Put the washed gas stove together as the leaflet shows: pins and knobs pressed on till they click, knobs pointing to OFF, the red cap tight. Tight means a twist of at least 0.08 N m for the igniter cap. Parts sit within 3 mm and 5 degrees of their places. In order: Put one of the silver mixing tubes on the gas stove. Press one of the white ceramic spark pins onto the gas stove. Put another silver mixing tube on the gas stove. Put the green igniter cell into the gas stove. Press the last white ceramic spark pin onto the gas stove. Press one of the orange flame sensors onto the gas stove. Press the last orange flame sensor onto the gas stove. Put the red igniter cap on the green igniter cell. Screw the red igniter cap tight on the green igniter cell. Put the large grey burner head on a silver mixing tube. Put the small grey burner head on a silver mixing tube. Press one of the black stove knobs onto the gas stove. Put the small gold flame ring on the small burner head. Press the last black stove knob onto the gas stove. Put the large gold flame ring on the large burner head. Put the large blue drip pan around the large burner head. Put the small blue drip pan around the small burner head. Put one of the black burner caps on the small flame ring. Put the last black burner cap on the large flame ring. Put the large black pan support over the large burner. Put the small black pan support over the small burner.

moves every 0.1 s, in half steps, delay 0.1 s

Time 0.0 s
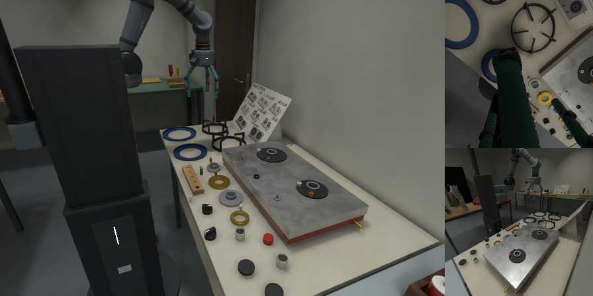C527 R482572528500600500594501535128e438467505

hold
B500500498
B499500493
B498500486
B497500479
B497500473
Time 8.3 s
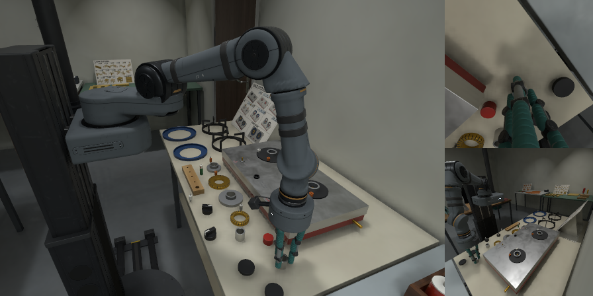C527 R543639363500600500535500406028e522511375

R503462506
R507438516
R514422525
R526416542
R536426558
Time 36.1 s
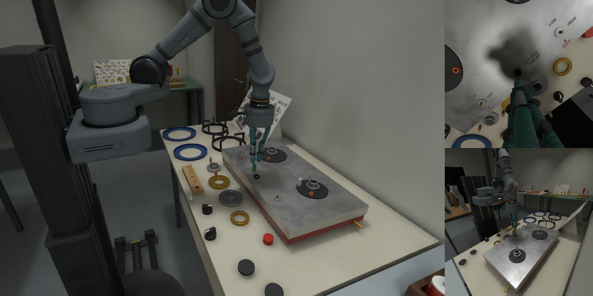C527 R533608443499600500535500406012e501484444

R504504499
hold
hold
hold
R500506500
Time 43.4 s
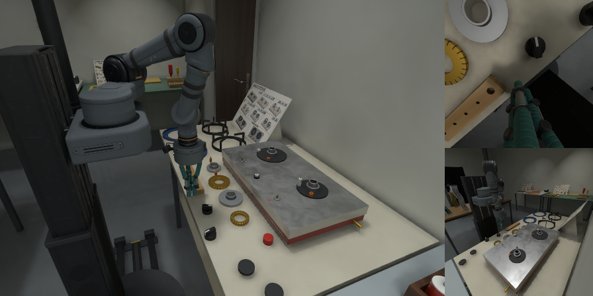C527 R476632433500600500535500406010e484499433

R570468563
R574470565
R575470563
R575470563
R578470566
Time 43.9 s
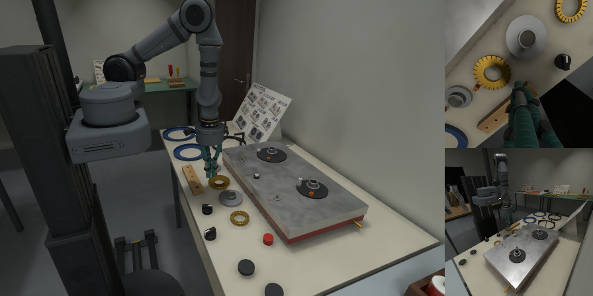C527 R493625448500600500535500406010e486492449

R575470569
R571472567e493498541
R574474565
R574476565
R575482566
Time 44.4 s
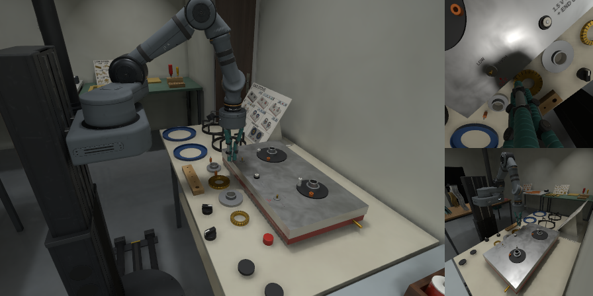C527 R516616467499600499535499406010e487491464

R575488566
R577494567
R575498566
R570500560
R563502553
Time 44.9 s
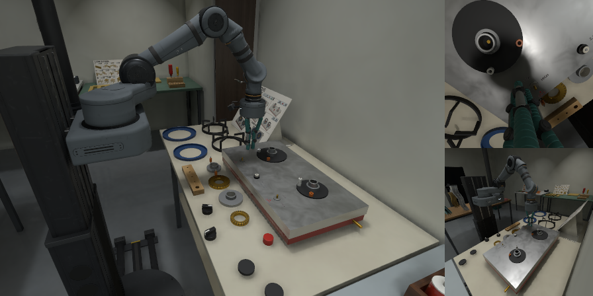C527 R534614483499600499535499406010e495498472

R543508536
R523514520
R510510507
R503504503
hold
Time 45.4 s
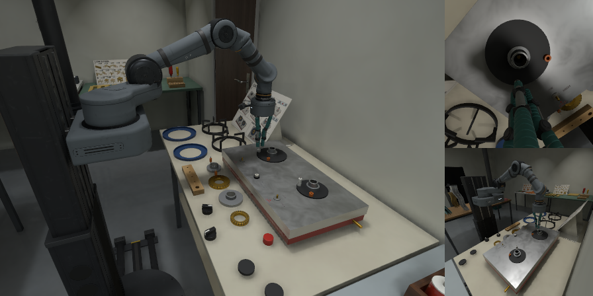C527 R544616492500600499535499406010e501505475

hold
R501500499
hold
hold
R500504500
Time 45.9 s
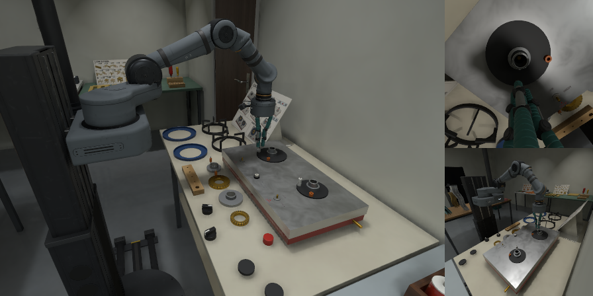C527 R544616492500600499535500406010e501505475

R499508501
R499510501
R500510500
R500510500
R500514500
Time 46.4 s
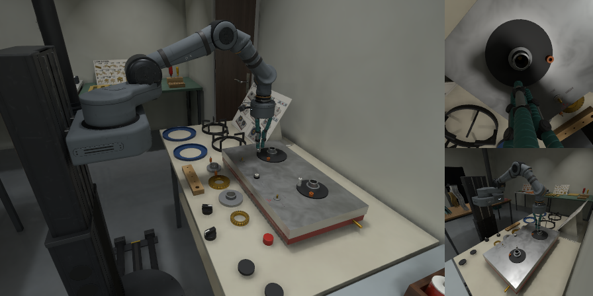C527 R544618492500600500535500406010e502506476

R500516500
R500518500
R500520500
R501522499
hold
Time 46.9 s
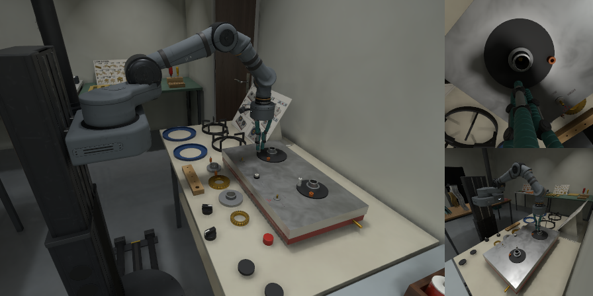C527 R544620492500600500535500406010e502508476

hold
R500506500
R500500500
R500498500
hold
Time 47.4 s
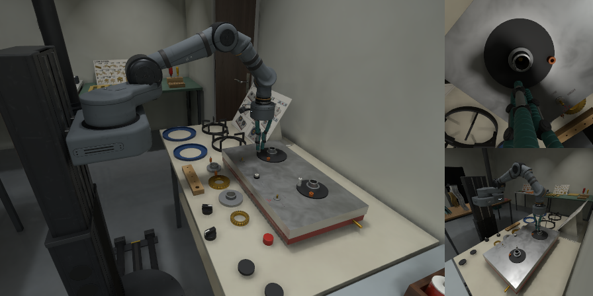C527 R544620492500600499535500406010e502508476

hold
R500498500500500500510
hold
hold
hold
hold
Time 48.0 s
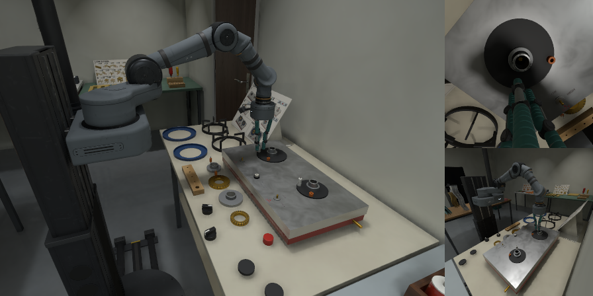C527 R544619492500600499535500406020e502508476

hold
R499484499
R499464499500500500504
R496440499
R487426502
R456438507
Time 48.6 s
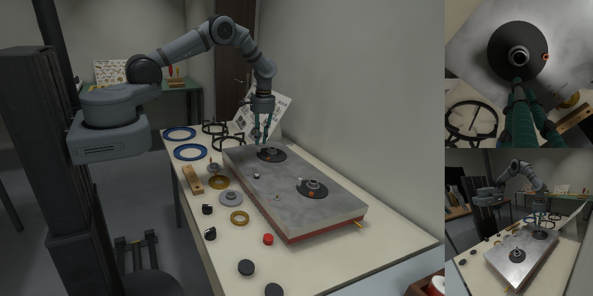C527 R544610492500600500535500406024e500502475

R424466512
R404494515500502500500
R398514515500504500500
R400524513499504501500
R400526513500504503500
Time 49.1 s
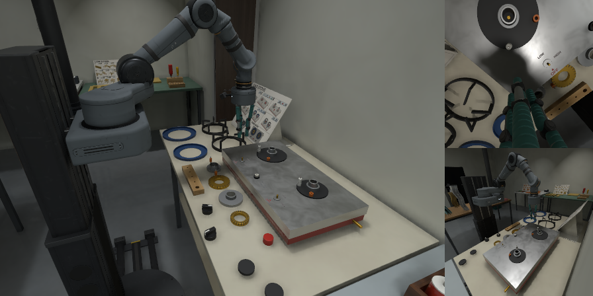C527 R519606496501600500533500406024e482489478

R398528515500504503500
R401530515499504501500e444502523
R408542513499504501500
R418556512499504501500
R445570507499504501500
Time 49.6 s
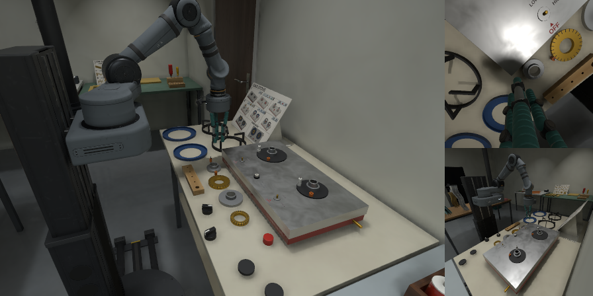C527 R494617499500600500530500404024e470491485

R470576504499504501500
R487562502500504500500
R493540501
R496518501
R499506501500500500500
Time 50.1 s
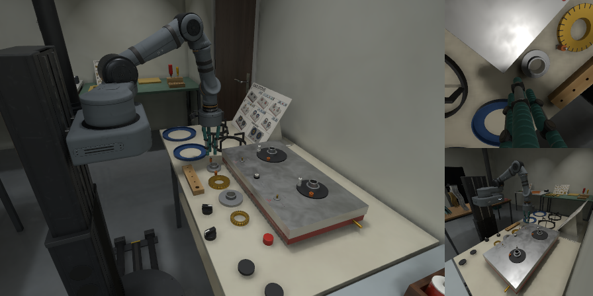C527 R489630500500600500527500404024e472501489

hold
hold
hold
hold
R500510500
R500520500
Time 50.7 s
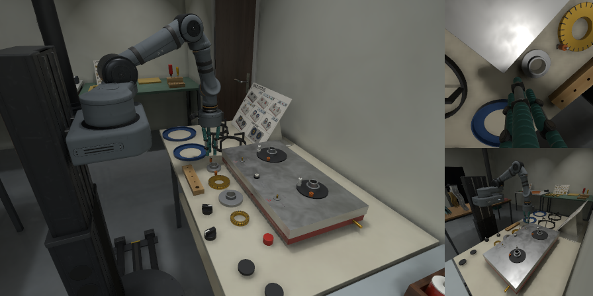C527 R490631500500600500527500404024e472502490

R500530500
R500536500
R500532500
R500522500
R501512499
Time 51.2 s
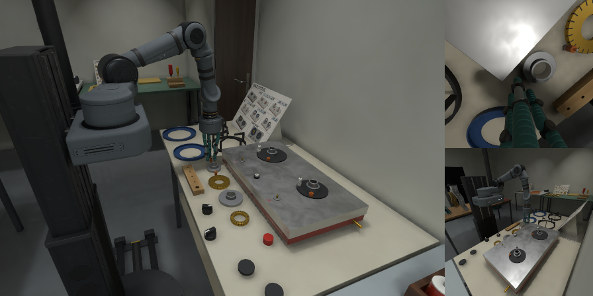C527 R489639500499600499527499404024e475509491

hold
R500502500
hold
R500500500500500500475
hold
hold
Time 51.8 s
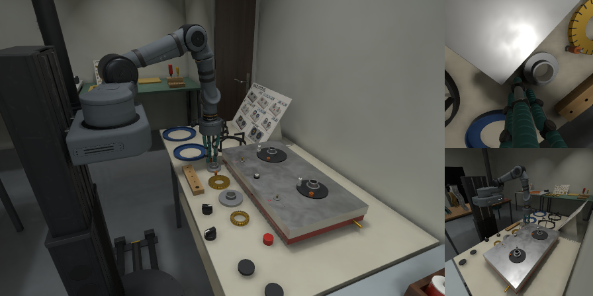C527 R490640500500600500527500404023e475509491

hold
hold
hold
hold
hold
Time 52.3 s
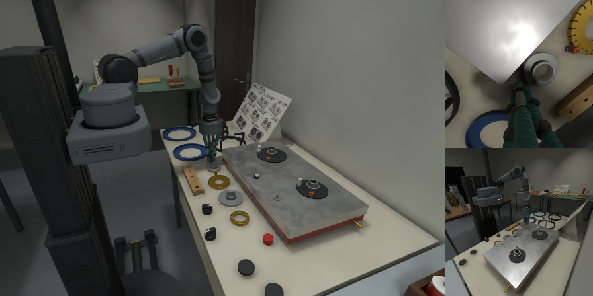C527 R490640500500600500527500404010e475509491

hold
hold
R501484499
R506466497
R516444493
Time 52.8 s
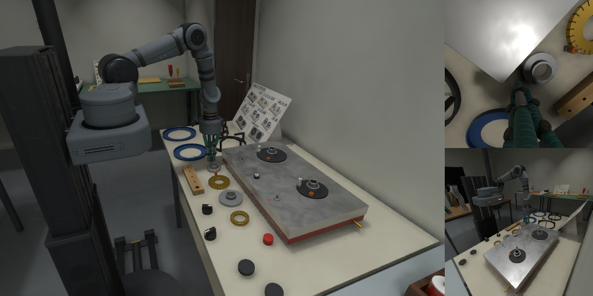C527 R490636500500600500527500404010e474506490

R525428488500500500500
R541420481
R555424476
R576446468e525474460
R590474463
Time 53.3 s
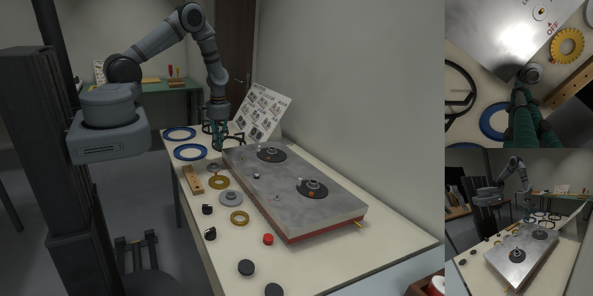C527 R500619495500600500527500404010e475494483

R599488457
R599492457
R597492458
R597492458
R597492458
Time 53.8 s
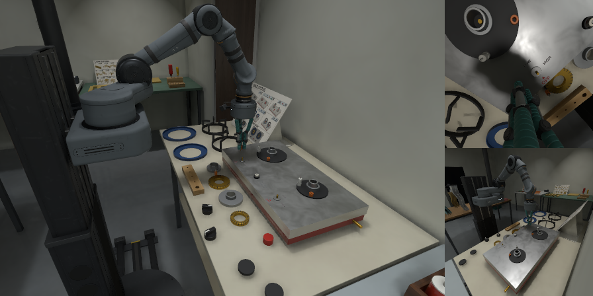C527 R528615483499600499527500404010e493496472

R597492458
R589494461
R578496467
R554506477
R530512487
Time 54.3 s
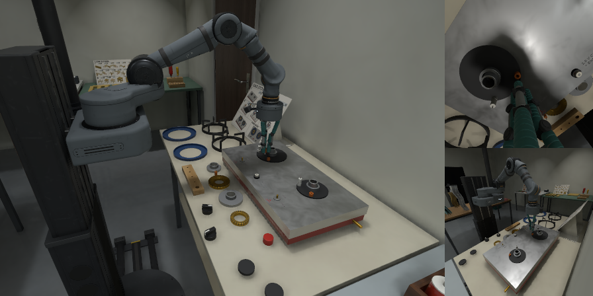C527 R550615473499600500527500404010e506503464

R513510496
hold
hold
hold
hold
R500502500
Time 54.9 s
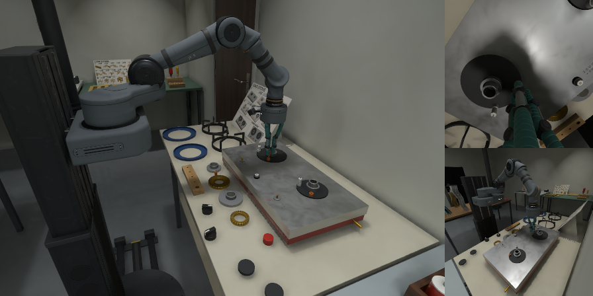C527 R552616473500600500527500404010e507504463

R500506500
R500510500
R500510500
R500510500
R499512499
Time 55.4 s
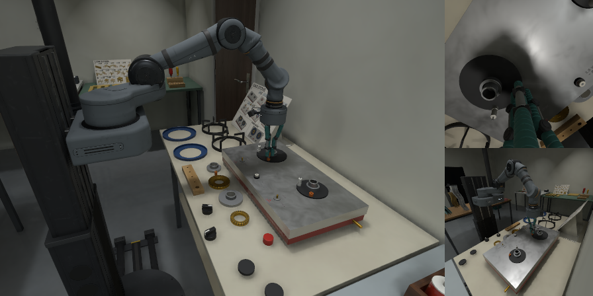C527 R552618473500600500527500404010e508505464

R499514499
R499516499
R499518499
R499522499
R499522499
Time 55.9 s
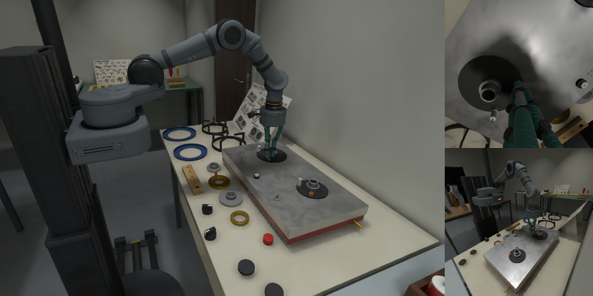C527 R551620473501600500527500404010e509506464

R501502501500500500500
R500502500
hold
hold
hold
hold
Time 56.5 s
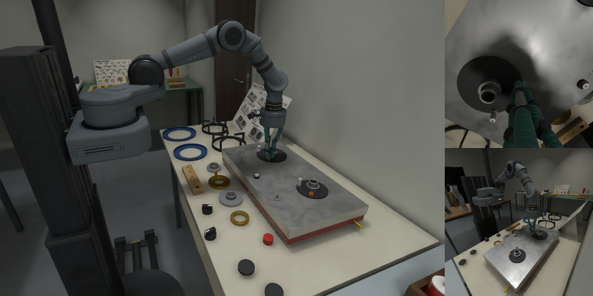C527 R551620473501600500527500404010e508506464

R500502500499500501500
R499500499
hold
R499498499
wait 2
R499498499500498500510
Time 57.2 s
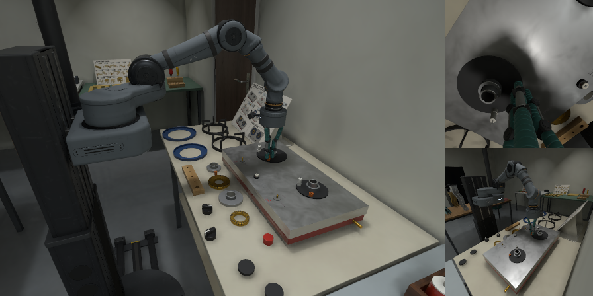C527 R552620473500600500527500404010e508506464

hold
hold
hold
hold
hold
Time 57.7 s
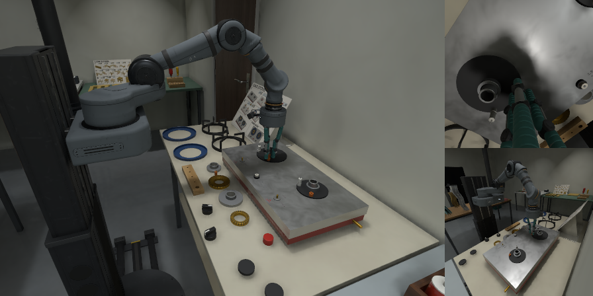C527 R551619473500600500528500404020e508506464

R500486500
R500468500
R494444500
R486430500
R456442499
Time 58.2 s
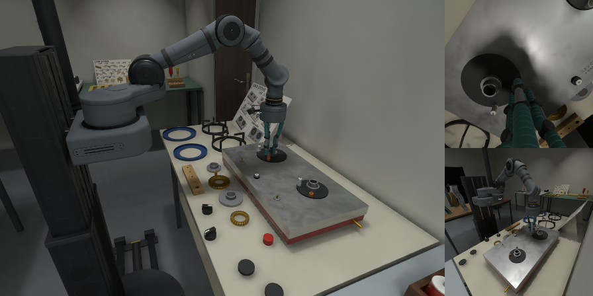C527 R551611473501600500528500404020e504498463

R426468498
R408496496499498501500
R402514496
R400524497500496503500
R401526498
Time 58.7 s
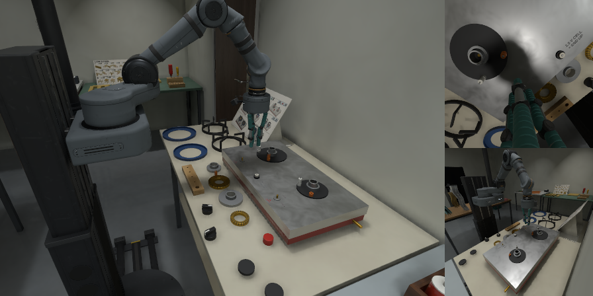C527 R530607472501600500529500404020e490488464

R402528496499496501500
R402532496499496501500
R411544496499496501500e472514512
R422558496499496501500e485528513
R442566499499496501500e500542514
